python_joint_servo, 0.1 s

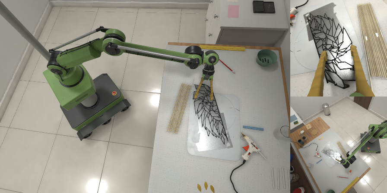R joints 42 64 105 -41 92 -87, 665 -780 21, -48 -46 -75, -70 71 0, 82. Torso joints 49. Camera 197 -999 1135, 15 38 -91, 80 -59 -11
arm.servo_j([0.730, 1.119, 1.834, -0.711, 1.609, -1.516])
arm.gripper.move(0.082)
torso.move(0.049)

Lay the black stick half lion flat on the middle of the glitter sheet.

arm.servo_j([0.725, 1.125, 1.829, -0.712, 1.607, -1.520])
